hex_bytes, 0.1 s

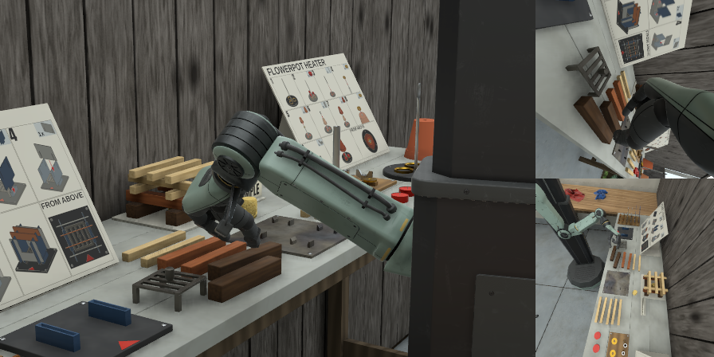R -48 401 1304, 39 73 56, -82 -1 58, 21, tips 19 28 149, 20 84 150, 8 53 90, -13 48 80. Base. Camera 488, 0 23 97, 100 0 0

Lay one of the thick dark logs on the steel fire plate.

83C7F281B8077EE7FFD13800800800800800800800800800800800800800800800
